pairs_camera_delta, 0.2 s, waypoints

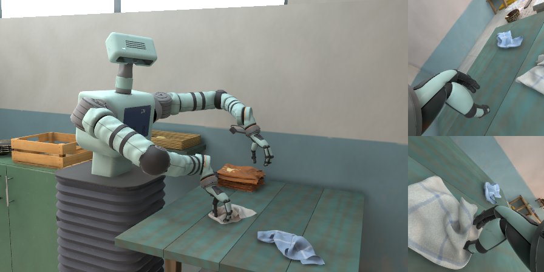R 63 292 1375, -2 99 16, 69 13 -71, 39, tips 12 14 105, 18 66 105, 3 65 105. L 227 105 1526, -2 99 16, -74 -12 66, 40, tips 13 -13 104, 18 -65 106, 4 -66 105. Base. Camera 1324, 3 -99 -16

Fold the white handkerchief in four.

R: position x=+0 y=+2 z=+1 rotation rx=+0.0 ry=-0.1 rz=+0.0 grip=-3 thumb thumb_x=+0 thumb_y=+3 thumb_z=+0 index index_x=+0 index_y=-3 index_z=+0 middle middle_x=+0 middle_y=-2 middle_z=+1 | L: position x=+0 y=+0 z=+0 grip=+1 thumb thumb_x=+0 thumb_y=+0 thumb_z=+0 index index_x=+0 index_y=+0 index_z=+0 middle middle_x=+0 middle_y=+0 middle_z=-1 | base forward=+0 left=+0 turn_left=+0.0
